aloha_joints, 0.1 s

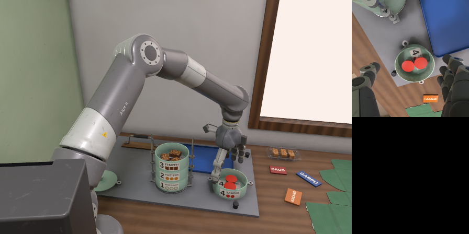R joints 25 49 -33 83 11 67 -45, 508 -459 125, -1 1 -100, 78 -62 -1, 146, tips 0 -86 176, 30 84 178, 0 83 178, -30 83 178. Torso joints 738. Base. Camera -344 -183 777, 89 -9 -45, -9 -100 1
[0.438, 0.859, -0.574, 1.445, 0.200, 1.168, -0.789, 0.96, 0.000, -0.086, 0.176, 0.030, 0.084, 0.178, 0.000, 0.083, 0.178, -0.030, 0.083, 0.178, 0.738, 0.000, 0.000, 0.000]

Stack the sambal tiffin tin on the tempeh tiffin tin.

[0.490, 0.919, -0.552, 1.386, 0.221, 1.146, -0.812, 0.95, 0.000, -0.085, 0.176, 0.030, 0.084, 0.178, 0.000, 0.083, 0.178, -0.030, 0.083, 0.178, 0.738, 0.000, 0.000, 0.000]
